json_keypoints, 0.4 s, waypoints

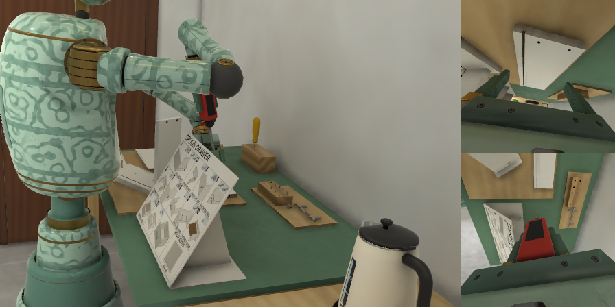R 394 -78 344, 23 -4 -97, 94 25 21, 42. L 495 179 64, 0 -64 -77, 100 0 0, 110. Base. Camera -81 -1507 644, 35 89 -28, 94 -35 7
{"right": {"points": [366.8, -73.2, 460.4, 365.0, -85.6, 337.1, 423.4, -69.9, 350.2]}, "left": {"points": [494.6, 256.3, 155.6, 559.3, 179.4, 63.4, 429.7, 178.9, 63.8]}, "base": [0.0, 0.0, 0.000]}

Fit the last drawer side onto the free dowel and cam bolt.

{"right": {"points": [366.7, -73.3, 461.3, 369.7, -84.4, 339.1, 418.6, -71.2, 350.1]}, "left": {"points": [495.2, 225.0, 119.8, 560.1, 148.2, 27.6, 430.6, 147.7, 27.9]}, "base": [0.0, -0.1, 0.000]}
